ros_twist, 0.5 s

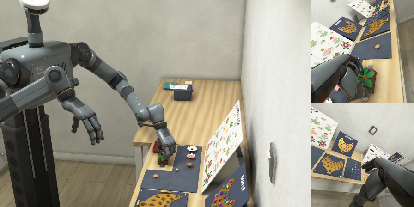R 540 -239 356, 0 0 -100, 100 0 0, 96, tips 17 -13 122, 29 106 123, 6 107 125, -18 107 121. L 555 251 24, -1 0 -100, -91 41 1, 11, tips 17 -27 108, 26 -65 109, 6 -44 74, -13 -40 66. Base. Camera 1413 -1120 967, -51 77 -38, 84 55 -2

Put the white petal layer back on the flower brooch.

right_twist: {linear: {x: 0.000, y: 0.000, z: 0.000}, angular: {x: 0.00, y: 0.00, z: 0.00}}
right_gripper: {position: 0.096}
right_thumb: {thumb_x: 0.000, thumb_y: 0.000, thumb_z: 0.000}
right_index: {index_x: 0.000, index_y: 0.000, index_z: 0.000}
right_middle: {middle_x: 0.000, middle_y: 0.000, middle_z: 0.000}
right_ring: {ring_x: 0.000, ring_y: 0.000, ring_z: 0.000}
left_twist: {linear: {x: -0.001, y: 0.000, z: 0.049}, angular: {x: 0.00, y: 0.00, z: 0.00}}
left_gripper: {position: 0.025}
left_thumb: {thumb_x: 0.000, thumb_y: 0.023, thumb_z: 0.002}
left_index: {index_x: 0.002, index_y: -0.024, index_z: 0.000}
left_middle: {middle_x: 0.000, middle_y: 0.000, middle_z: 0.000}
left_ring: {ring_x: 0.000, ring_y: 0.000, ring_z: 0.000}
cmd_vel: {linear: {x: 0.000, y: 0.000}, angular: {z: 0.000}}
